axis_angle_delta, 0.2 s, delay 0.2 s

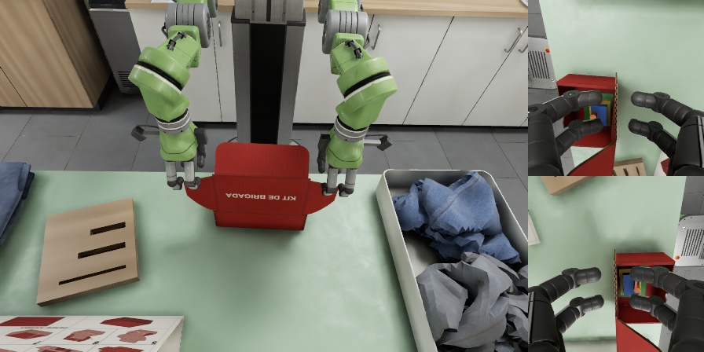R 692 -147 1022, 0 6 -100, -100 0 0, 30, tips 18 -23 130, 18 23 131, -18 23 131, -18 -23 131. L 690 160 1022, 0 -5 -100, 100 5 0, 30, tips 18 23 131, 18 -23 130, -18 -23 130, -18 23 131. Base. Camera 1140 16 1590, -63 0 -78, -4 100 3

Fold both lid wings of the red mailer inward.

right position: 0.1 0.3 -3.8; rotation: -0.56 -0.37 -0.74 0.7; gripper: 2.2; thumb: 0.0 0.5 0.0; index: 0.0 -0.4 0.0; middle: 0.0 -0.4 0.0; ring: 0.0 0.4 0.0
left position: 0.2 -0.1 -3.8; gripper: 2.2; thumb: 0.0 -0.5 0.0; index: 0.0 0.4 0.0; middle: 0.0 0.3 0.0; ring: 0.0 -0.4 0.0
base: 0.0 0.0 0.0
